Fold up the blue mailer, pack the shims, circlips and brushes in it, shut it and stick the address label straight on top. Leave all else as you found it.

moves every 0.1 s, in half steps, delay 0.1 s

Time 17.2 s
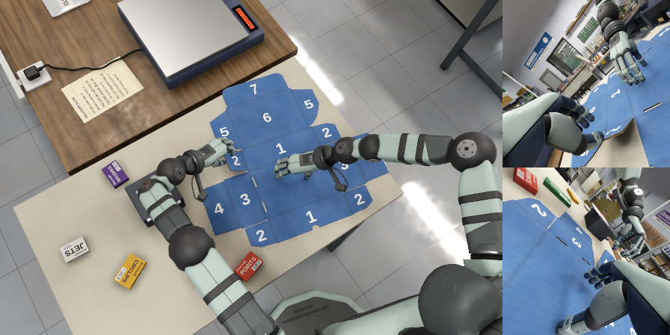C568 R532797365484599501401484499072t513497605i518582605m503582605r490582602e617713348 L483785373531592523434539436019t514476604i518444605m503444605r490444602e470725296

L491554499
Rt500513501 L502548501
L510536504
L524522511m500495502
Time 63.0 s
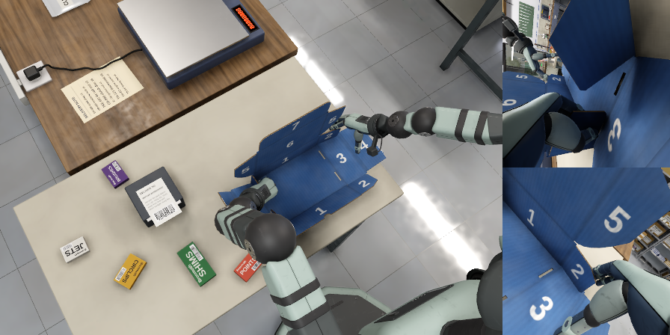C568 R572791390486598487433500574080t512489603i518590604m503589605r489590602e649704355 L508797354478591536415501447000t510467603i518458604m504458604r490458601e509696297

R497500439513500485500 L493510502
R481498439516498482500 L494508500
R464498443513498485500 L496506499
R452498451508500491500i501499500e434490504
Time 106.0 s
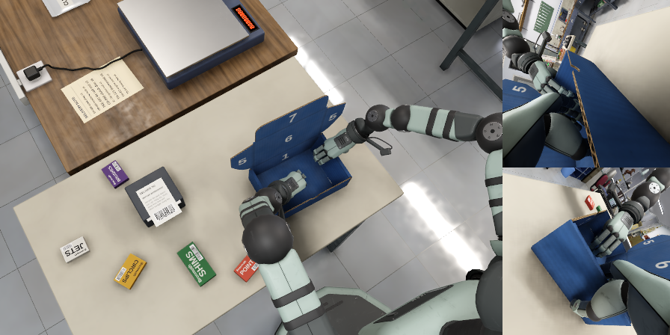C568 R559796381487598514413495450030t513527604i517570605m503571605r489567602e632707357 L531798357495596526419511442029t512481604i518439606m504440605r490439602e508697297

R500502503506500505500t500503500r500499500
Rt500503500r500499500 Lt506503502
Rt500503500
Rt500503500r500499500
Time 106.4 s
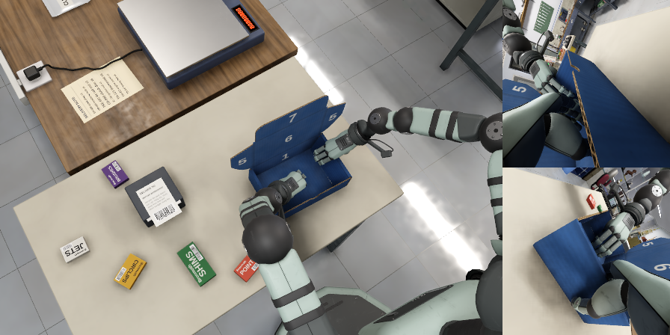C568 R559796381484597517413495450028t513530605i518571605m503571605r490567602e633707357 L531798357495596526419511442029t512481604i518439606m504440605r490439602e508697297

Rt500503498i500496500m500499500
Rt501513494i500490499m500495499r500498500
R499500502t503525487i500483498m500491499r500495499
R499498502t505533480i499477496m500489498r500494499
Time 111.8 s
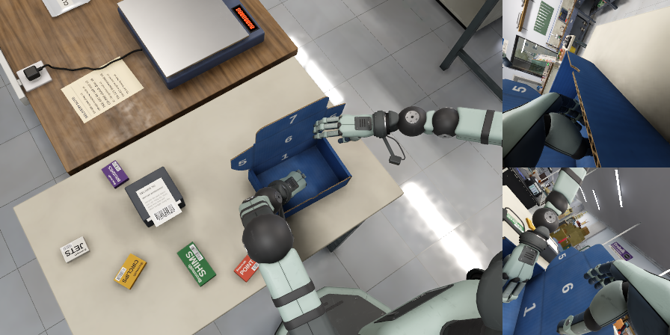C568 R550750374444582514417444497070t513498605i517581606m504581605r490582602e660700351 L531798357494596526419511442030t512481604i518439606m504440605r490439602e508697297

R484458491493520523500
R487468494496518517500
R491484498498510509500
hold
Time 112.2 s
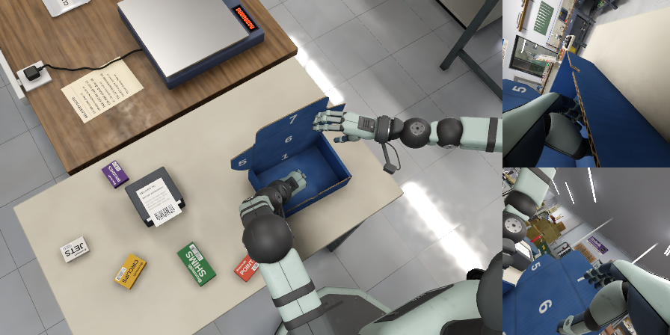C568 R547741372435573520427432511070t513498605i517581606m504581605r490582602e662701350 L531798357494596526419511442030t512482604i518439606m504440605r490439602e508697297

R499502502
hold
Rt502501500i500501499
Rt521514501i501507498m500505500r500501500
Rt543536492i503525489m500518499r499510498
Rt545557477i504533481m500532492r498519495
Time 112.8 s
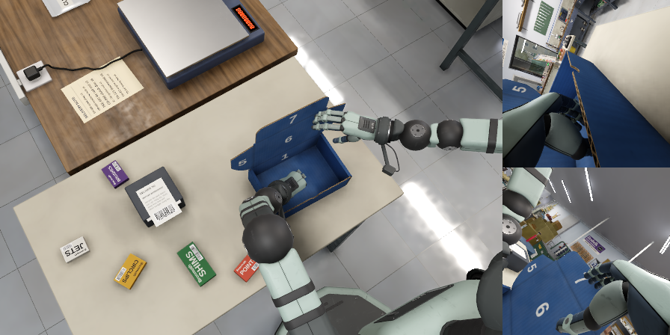C568 R547741372435573520427432511067t526505606i518586604m504585606r490582602e662701350 L531798357494596526419511442030t512482604i518439606m504440605r490439602e508697297

Rt521567463i504529479m500538483r496534483
Rt492557465m500527483r497524487
Ri501507493r498517487 Lt507502501
Rt487513492m500505494r499508493
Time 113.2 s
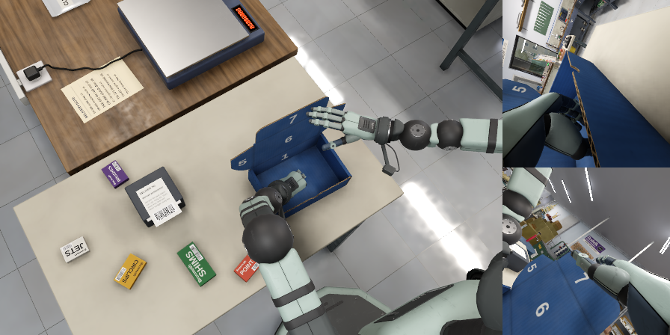C568 R547741372435573520427432511030t558579567i522619583m504625589r486615588e662701350 L531798357494596526419511442030t512482604i518439606m504440605r490439602e508697297

Rt493504498r499505495
R490500505
R468498510t498501500
R450498512r500499500
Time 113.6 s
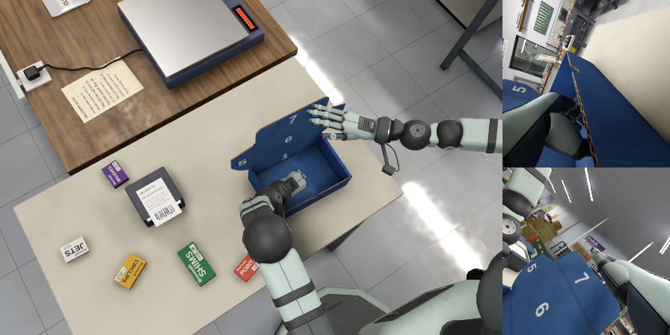C568 R546741373434573520428432511025t547587562i522620581m504629585r485620584e659700351 L531798357494596526419511442030t512482604i518439606m504440605r490439602e508697297

R444500516r500499500
R451506514r500503497
R471520509r500504495
R488528505 Lt508502502
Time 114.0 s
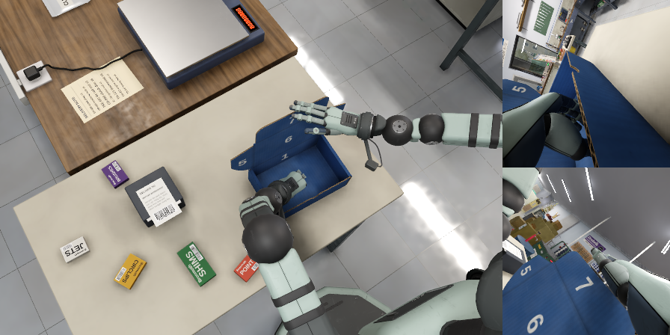C568 R535742375435573520427432511025t546587563i522620581m504629585r485619585e649700354 L531798357495596526419511442029t512481604i518439606m504440605r490439602e508697297

R499532502r500499500
R504528495
R509522487r500503496
R513524479500500497500
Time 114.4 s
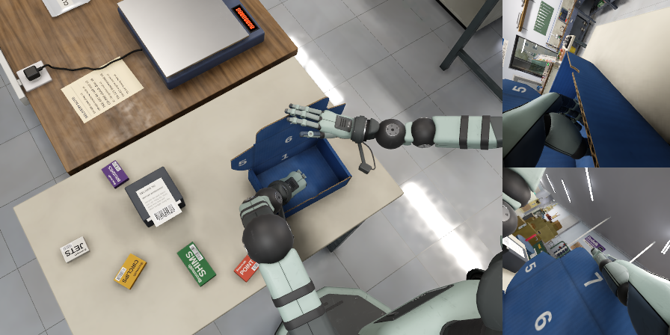C568 R535746374434572520428431510025t546587563i522620581m504629585r485621584e649703354 L531798357494596526419511442029t512481605i518439606m504440605r490439602e508697297

R514524478500500497500r500498502 Lt509502501
R515526476500500497500r500497502
R516528475
R518532470r500497503
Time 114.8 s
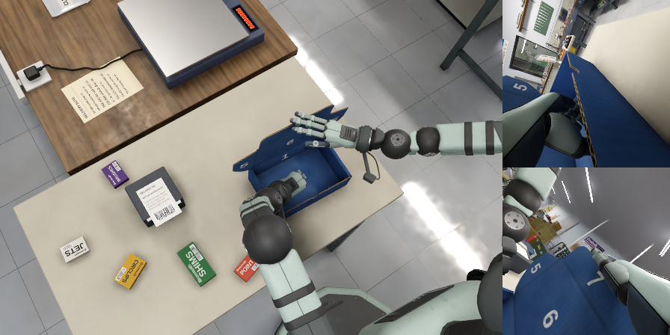C568 R538748368433571522429430509025t546587563i522620581m504629585r485624579e652704354 L531798357494596526419511442029t511481605i518439606m504440605r490439602e508697297

R520536467m500499501r500496503e520518498
R523544464497500495500r500496503
R524554463495500493500m500499502r500495504 Lt509503501
R522566461492500491500m500499502
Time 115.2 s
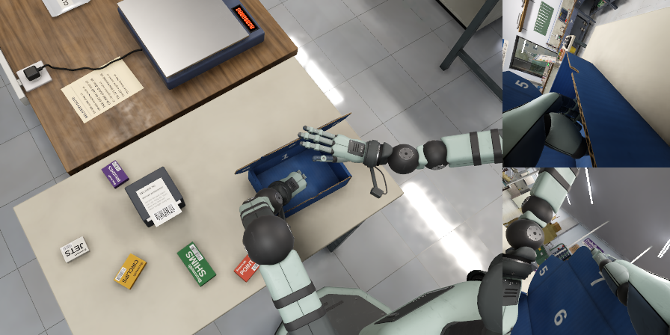C568 R543752360432570522429430508026t546587563i522620581m504630583r486627575e657708353 L531798357494596526419511442029t511481605i518439606m504440605r490439602e508697297

R518576463488500487500m500497505 L497536497
R513578472485502484500r498492508
R507570485482502482500m499493509r498491510 L496538499
R497544500483500483500m499494508r498493507
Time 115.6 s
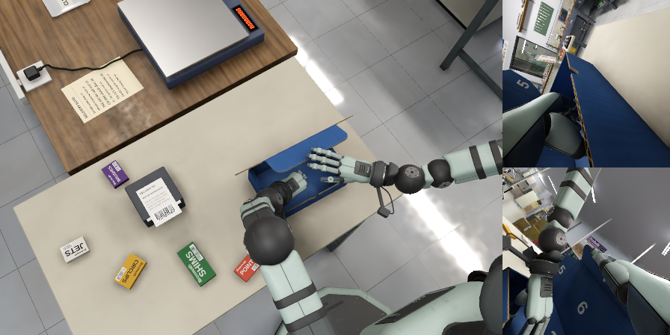C568 R548763351436575518426434513027t546587563i522620581m504633580r485623577e657713354 L531798357494596527419511443030t510482605i518439606m504440605r490439602e508697297

R487522521489500485500m499495506r499494507
R479512540493500489500m499494506r499494507 L497536497
R470508556494500492500m500495505r500495507 Lt510502500
R468506559495500493500r500495507
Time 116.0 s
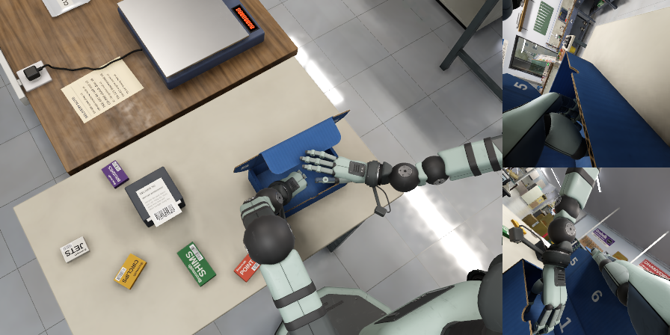C568 R546767356441580514422440516024t546587563i522620581m503627588r485620581e653709355 L531798357494596526419511442030t511482604i518439606m504440605r490439602e508697297

R478506544
R498504524498500496500m500499501r500495506
R526506504m500502498r500495506 Lt510502502
R548506496498500496500m500503496e550502488 Lt510502502
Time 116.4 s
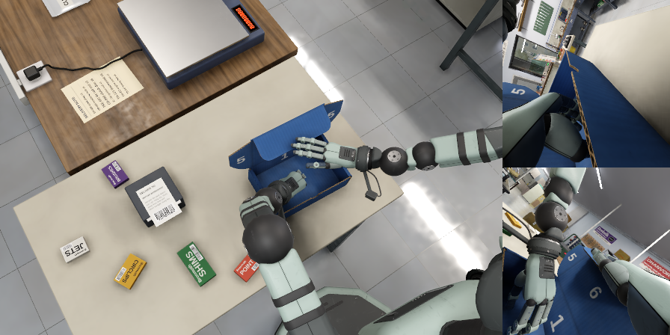C568 R543767363443581513421441517023t546587563i522620581m504625590r486619584e652708355 L530798357494596526419511442030t512482603i518439606m504440605r490439602e508697297

R557506504497498495500m500503496r498497504e557502483 Lt510502502
R563506522497494492500m500502498r497498502e558496478
R570508541496490489500r497497503 Lt510502502
R578508556498488487500r497499500
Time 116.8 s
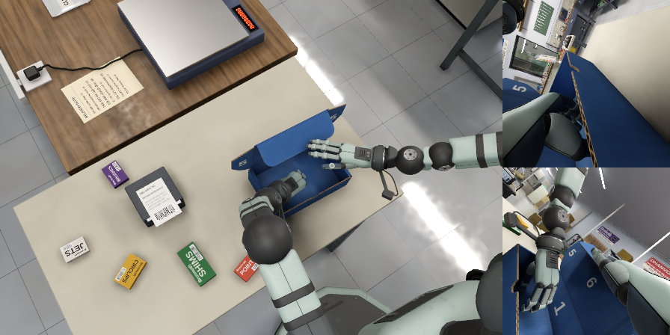C568 R556767364445583510418444514025t546587563i522620581m504629585r487620584e665707350 L530798357494596526419511442030t512481604i518439606m504440605r490439602e508697297

R584508561497488485500r497497502
R584508564497488485500r496498502
R584508564495488485500
R577508558496488486500r498500501
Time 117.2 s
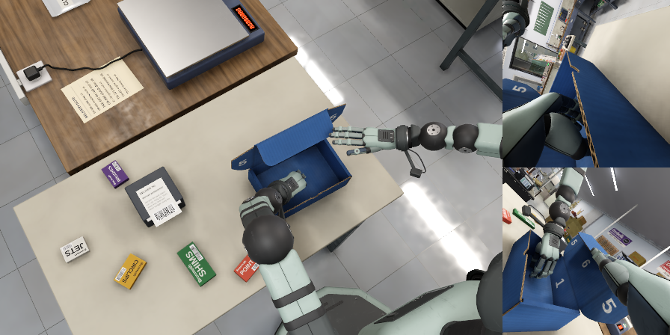C568 R574768376453588505412453505025t546587563i522620581m504630584r484619584e674706345 L531798357494596526419511442030t512482604i518439606m504440605r490439602e508697297

R560504546496490489500r501502498
R541502532497494492500r502502497
R518502516r502502498
Lt510500501
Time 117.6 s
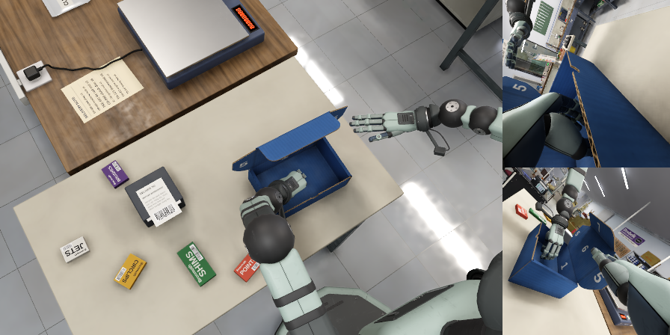C568 R587769385459591500409459501025t546587563i522620581m504629586r485620585e675705344 L531798357494596526419511442030t512482604i518439606m504440605r490439602e508697297

R497502503501500498500
Rr500502498
Rr500501498
Rt501500500i500499501
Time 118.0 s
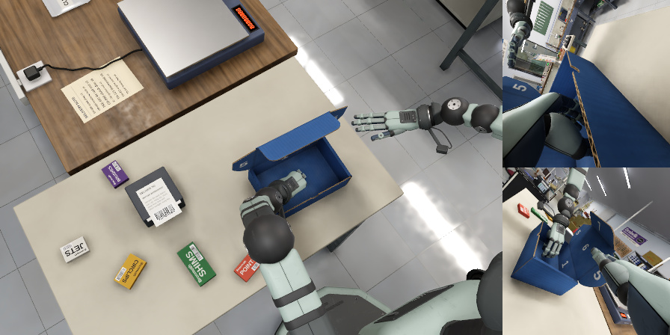C568 R587769385459591501409459501025t546587563i522620581m504629586r485622582e675705344 L531798357494596526419511442030t512482604i518439606m504440605r490439602e508697297

Rt514488507i499494507m500496504r500501499
Rt519465522i497484515m500487511r501495504
Rt505441535i496477518m500474516r503483514
Rt471426535i497477515m500472514r503478516
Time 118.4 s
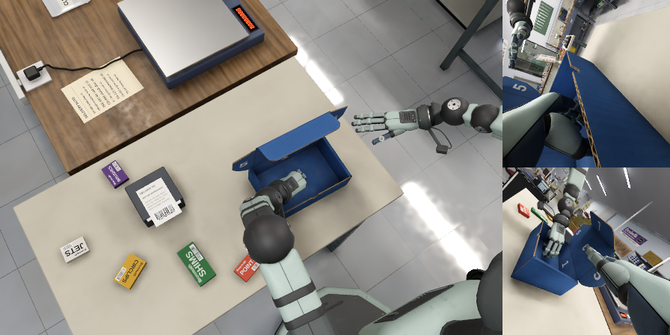C568 R587769385459591501409459501036t563567576i520610592m504620594r486618586e675705344 L531798357494596526419511442030t512482604i518439606m504440605r490439602e508697297

Rt454435520i498483508m500475508r503482511
Rt462459505i499491504r502486507
Rt480479498r501490504 Lt509500501
hold
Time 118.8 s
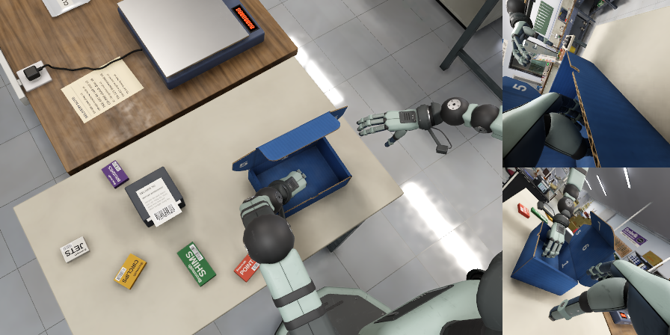C568 R587769385459591501409459501080t521495605i518590604m504591605r489595601e675705344 L531798357494596526419511442030t512482604i518439606m504440605r490439602e508697297

Rt494497499
R491504516500504500500r500499500
R484508537499508502500
R476510559499514502500
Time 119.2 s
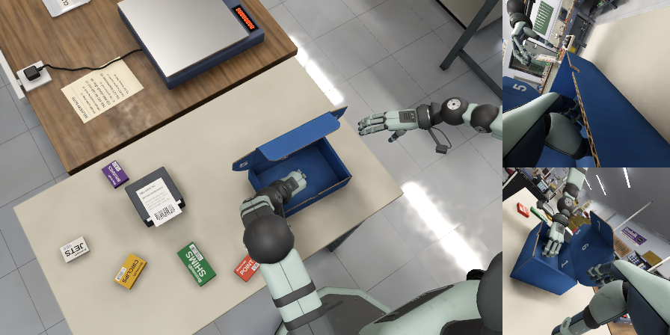C568 R586769387459591502409459502080t514490603i518589604m504590605r490590602e673705345 L531798357494596526419511442030t512482604i518439606m504440605r490439602e508697297

R469512576500520500500t499500500
R469512576502520501500
R473512566500516503500
R474508543500512500500
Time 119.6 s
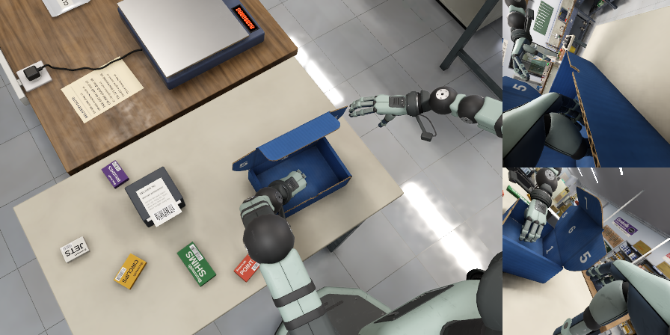C568 R580771402459591507410458514080t513490603i518589604m504590605r490590602e663708351 L531798357494596526419511442030t512482604i518439606m504440605r490439602e508697297

R472504518500508500500 Lt509500501
R468504494e492504503
R466502479500504500500e499502502 L500534494
R476502466498506499500e510494495
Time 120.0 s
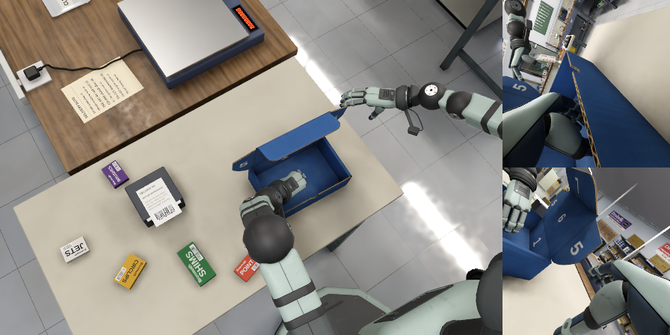C568 R574772404459591509411458519080t513490603i518589604m504590605r490590602e661709352 L531798357494596526419511442030t512482604i518439606m504440605r490439602e508697297

R495502459497506500500e522492490
R509500447492514501500
R511500435486522501500
R501500428485526503500
